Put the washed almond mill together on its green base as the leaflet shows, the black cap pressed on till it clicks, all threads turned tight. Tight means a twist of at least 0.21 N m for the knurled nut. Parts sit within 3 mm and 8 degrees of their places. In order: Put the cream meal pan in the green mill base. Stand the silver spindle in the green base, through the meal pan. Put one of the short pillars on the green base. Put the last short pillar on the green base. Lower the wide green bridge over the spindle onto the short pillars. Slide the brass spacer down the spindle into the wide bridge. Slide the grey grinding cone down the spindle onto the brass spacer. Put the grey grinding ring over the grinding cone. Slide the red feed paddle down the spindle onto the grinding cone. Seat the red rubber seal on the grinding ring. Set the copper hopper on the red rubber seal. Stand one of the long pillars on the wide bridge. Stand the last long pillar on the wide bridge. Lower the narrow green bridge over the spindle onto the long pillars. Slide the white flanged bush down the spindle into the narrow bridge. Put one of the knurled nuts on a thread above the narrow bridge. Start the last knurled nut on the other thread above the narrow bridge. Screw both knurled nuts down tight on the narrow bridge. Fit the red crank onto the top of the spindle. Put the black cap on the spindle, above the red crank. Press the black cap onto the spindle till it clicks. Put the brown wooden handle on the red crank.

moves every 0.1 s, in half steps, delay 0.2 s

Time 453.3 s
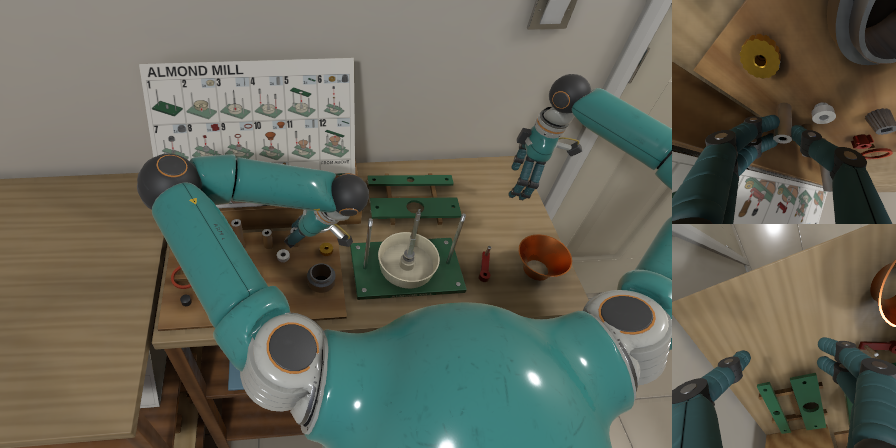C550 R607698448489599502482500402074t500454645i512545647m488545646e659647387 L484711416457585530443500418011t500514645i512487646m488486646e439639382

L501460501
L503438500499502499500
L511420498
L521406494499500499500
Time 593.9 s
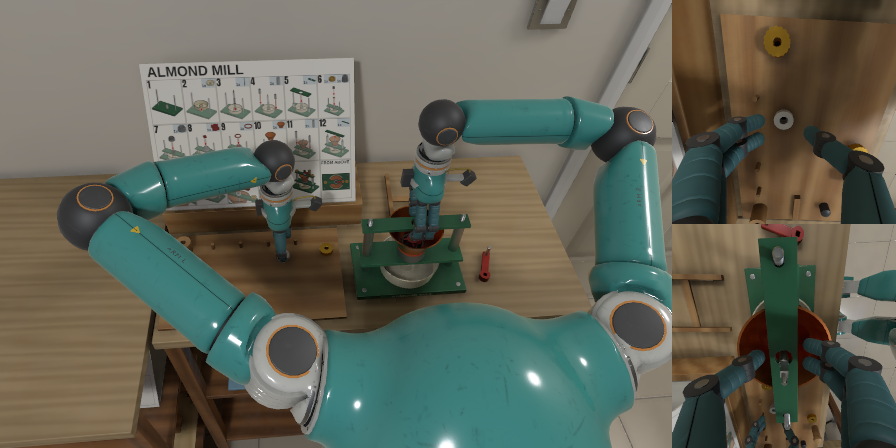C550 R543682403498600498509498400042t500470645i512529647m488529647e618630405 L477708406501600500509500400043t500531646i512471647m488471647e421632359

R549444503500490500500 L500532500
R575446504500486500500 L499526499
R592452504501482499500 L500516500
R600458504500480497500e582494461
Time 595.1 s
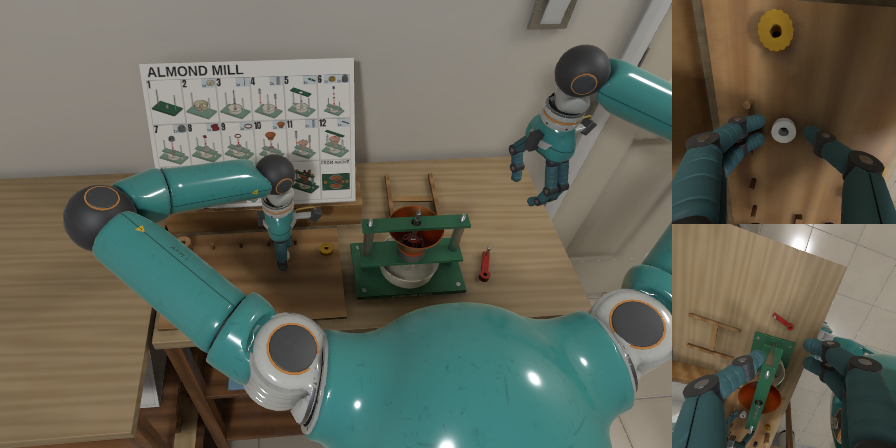C550 R593660405499600499543500410042t500470645i512529647m488529647e659628381 L477716406501600500509500400043t500531646i512471647m488471647e421635361

R552532503501492499500e531510457 L500500500
R524534502
R506524500500498500500
R501512501
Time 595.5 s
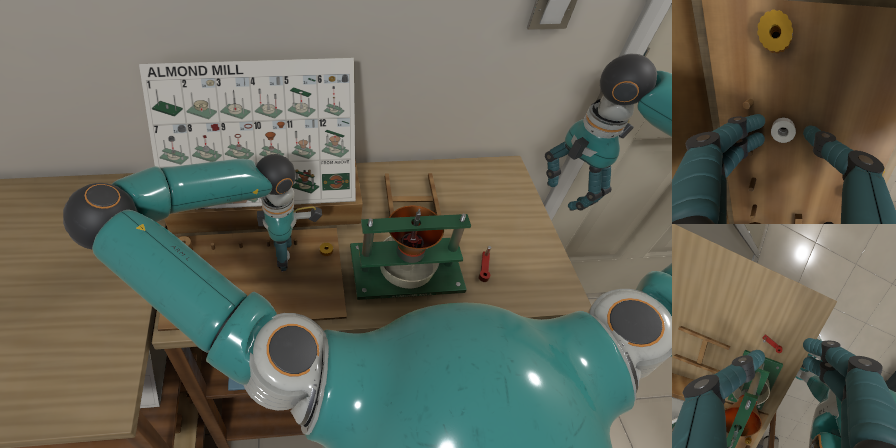C550 R610664406500600500551500414042t500470645i512529647m488529647e669630368 L477716406501600500509500400043t500531646i512471647m488471647e421634361

hold
hold
hold
Lt500494500i500505500m500506500
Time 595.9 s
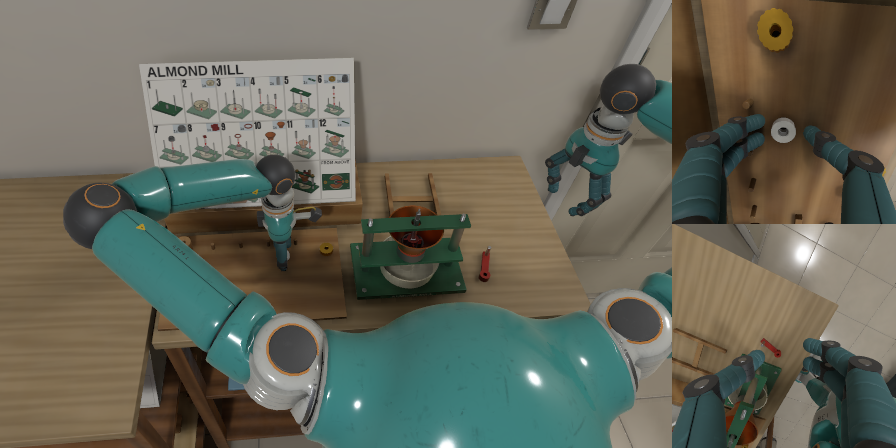C550 R611667406500600500552500415042t500470645i512529647m488529647e670631366 L477716406501600500509500400043t500531646i512471647m488471647e421634361

hold
Lt500494500i500505500m500506500
Lt500494500i500505500m500506500
Lt500494500i500505500m500506500
Lt500494500i500505500m500506500
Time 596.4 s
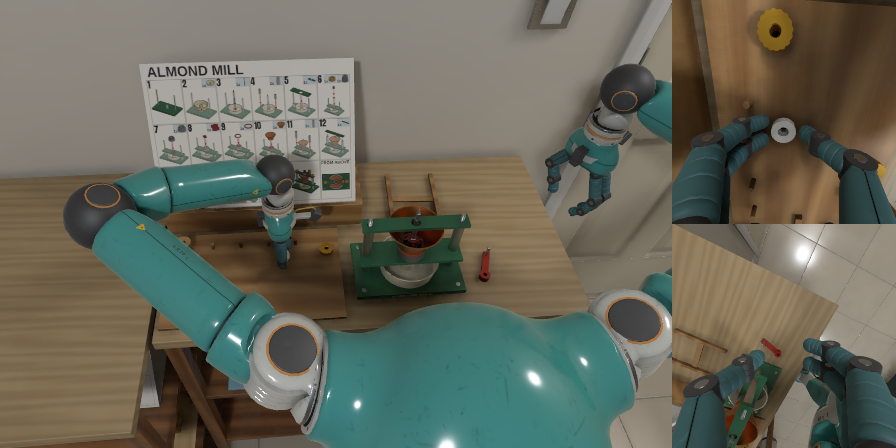C550 R611667406500600500552500415042t500470645i512529647m488529647e670631367 L477716406501600500509500400032t500525646i512476647m488476647e421634361

Lt500494500i500505500m500506500
Lt500494500i500505500m500506500
Lt500499500i500501500m500506500
Lt500495498i500503499m500504498
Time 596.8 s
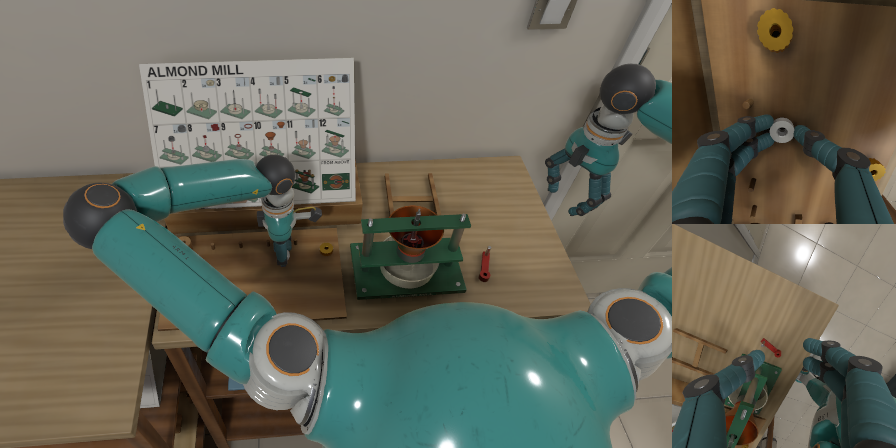C550 R611667406500600500552500415042t500470645i512529647m488529647e670631367 L477716406501600500509500400020t500518646i512481647m488482647e421634361

Lt500489495i500508497m500508496
Lt500484493i500511496m500510495
L500494500t500488495i500509497m500508497
L501482499t500488495i500509497m500509497
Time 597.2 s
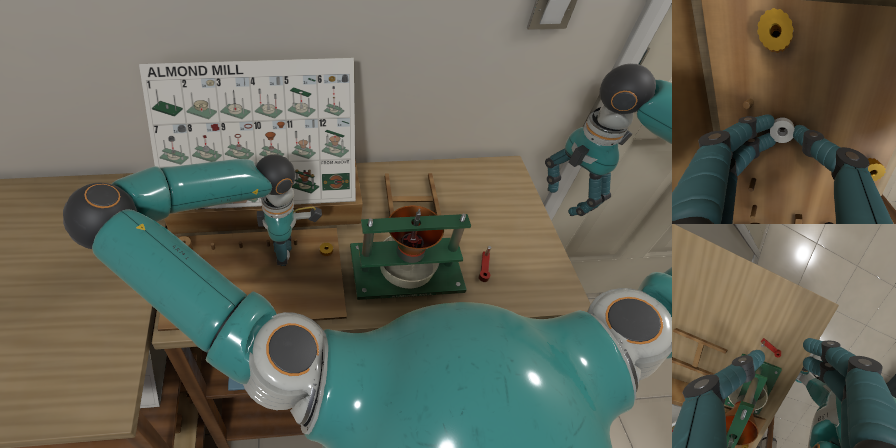C550 R611667406500600500552500415042t500470645i512529647m488529647e670631367 L477716406501600500509500400017t500517646i512482647m488484647e421634361

L506466500i500510497
L511450500
L524436499m500510497
L540424496t500487495
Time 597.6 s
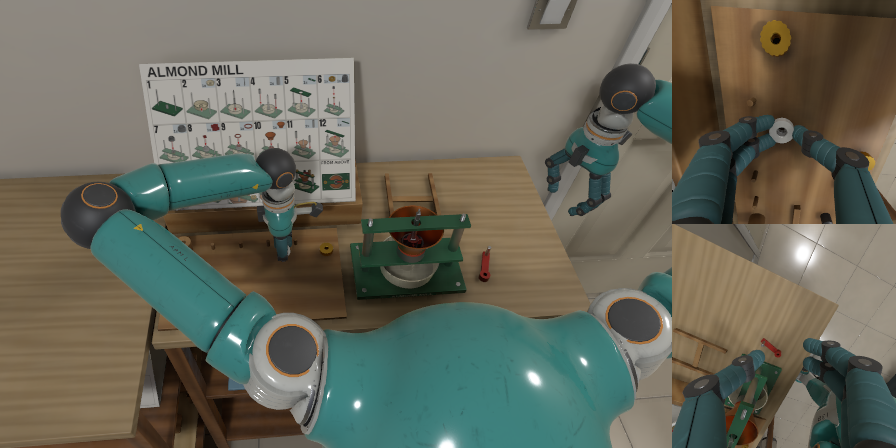C550 R611667406500600500552500415042t500470645i512529647m488529647e670631367 L478711406501600500509500400017t500517645i512482647m488484647e421632361

L554420496i500511496m500510496
L562422496m500511496e537460525
L569426495t500486495
L575430495
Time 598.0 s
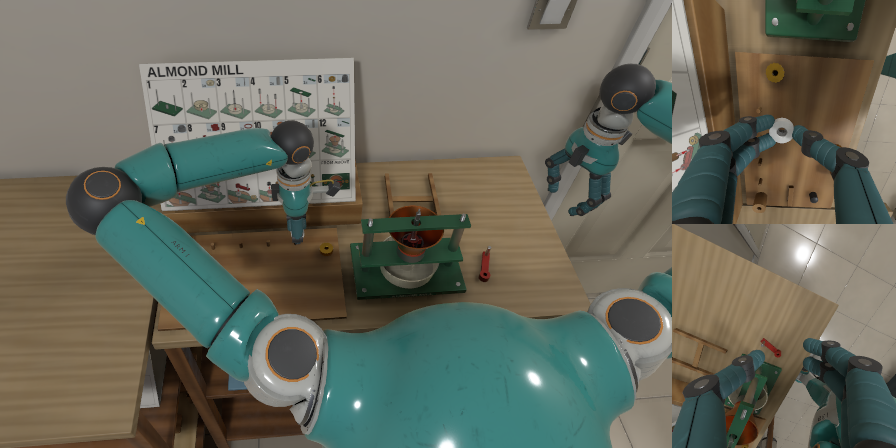C550 R611667406500600500552500415042t500470645i512529647m488529647e670631367 L487694405501600500509500400017t500517645i512482646m488484647e425627362

L578434495t500486494i500511496
L581436495t500485494i500512496
L582440494e563460529
L585444494m500512496e569460526
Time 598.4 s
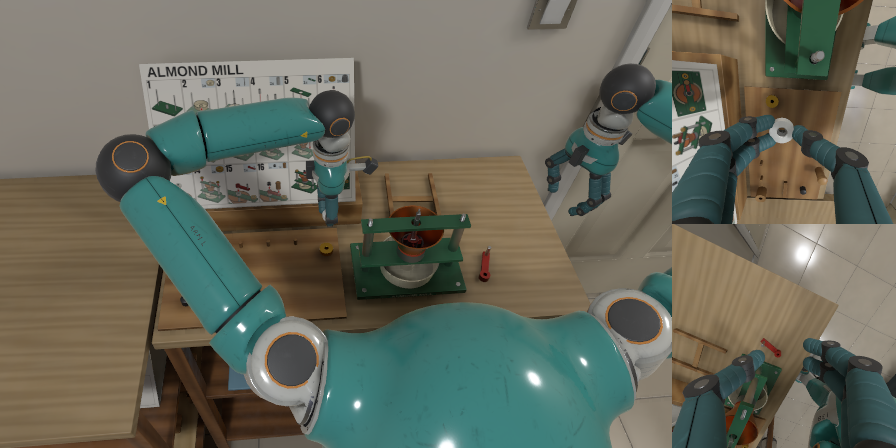C550 R611667406500600500552500415042t500470645i512529647m488529647e670631367 L503679404500600500509500400016t500516645i512482646m488484647e435619369

L588448494e573464525
L591452494t500484493m500512495e576470525
L589458496i500513495e579472522
L586468496e577476518
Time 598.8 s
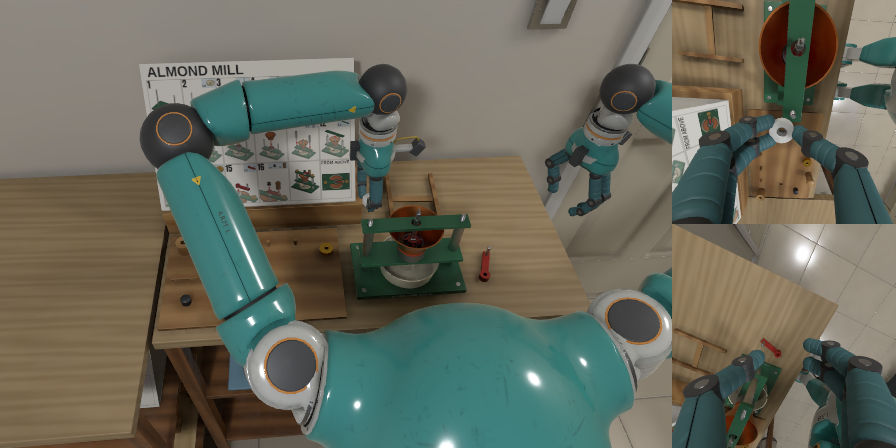C550 R611667406500600500552500415042t500470645i512529647m488529647e670631367 L522667403500600500509500400016t500516645i512482646m488484647e450611376

L577484494
L561506495
L537520498
L514526500
